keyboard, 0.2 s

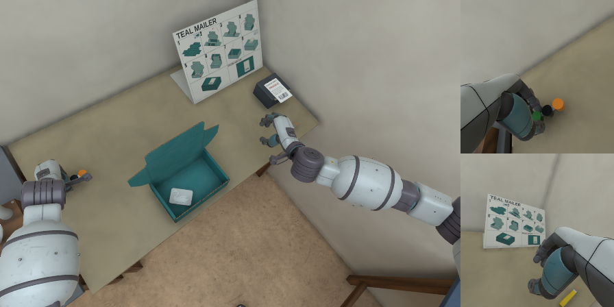R 265 811 469, -30 88 37, 6 -36 93, 38, tips 21 29 153, 30 87 154, 6 87 154. L -416 908 259, 0 100 -1, 67 -1 -74, 16, tips 22 -39 153, 30 -77 155, 6 -74 154. Base. Camera 950, 15 90 41, 99 -16 0

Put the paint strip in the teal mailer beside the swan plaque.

L> d1 r20 x15 thumb 0 -2 -1 index 0 0 -1 middle 0 0 -1
